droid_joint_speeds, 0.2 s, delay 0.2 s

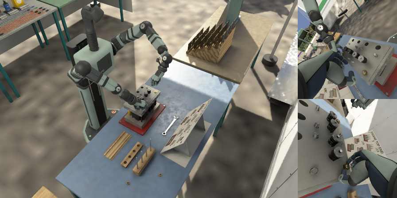R joints 141 19 18 110 0 -8 -46, 521 -119 196, -1 -1 -100, 73 68 -1, 11, tips 14 23 91, 15 56 92, 6 36 62, -8 33 55. L joints 132 18 35 79 0 -61 -89, 522 68 281, 0 0 -100, 21 98 0, 15, tips 14 -20 91, 14 -58 91, 5 -37 63, -8 -34 55. Torso joints 722. Base. Camera 1148 -945 1428, -38 56 -74, 84 55 -1

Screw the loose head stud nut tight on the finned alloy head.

[-0.56, -0.19, 0.00, -1.10, -0.75, -1.74, -1.18, 0.87, 0.000, 0.000, 0.000, 0.000, 0.000, 0.000, 0.000, 0.000, 0.000, 0.000, 0.000, 0.000, 0.00, 0.00, 0.00, 0.00, 0.00, 0.00, 0.00, 0.82, 0.000, 0.000, 0.000, 0.000, 0.000, 0.000, 0.000, 0.000, 0.000, 0.000, 0.000, 0.000, 0.000, 0.000, 0.000, 0.00]
